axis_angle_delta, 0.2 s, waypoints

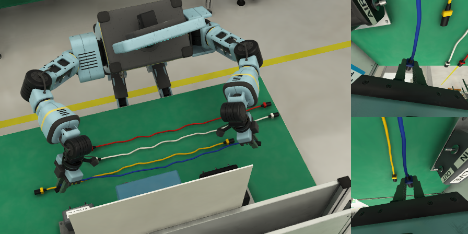R 651 -452 87, 14 -45 -88, 96 29 0, 18. L 692 268 118, 17 44 -88, -93 37 0, 18. Base. Camera 1550 -324 1712, -54 18 -82, 29 96 1

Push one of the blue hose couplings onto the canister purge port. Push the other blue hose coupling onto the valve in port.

right position: 0.1 0.2 2.7; rotation: 0.00 0.00 1.00 8.7; gripper: 0.0
left position: -0.4 -1.8 3.6; rotation: 0.00 0.00 -1.00 8.0; gripper: 0.0
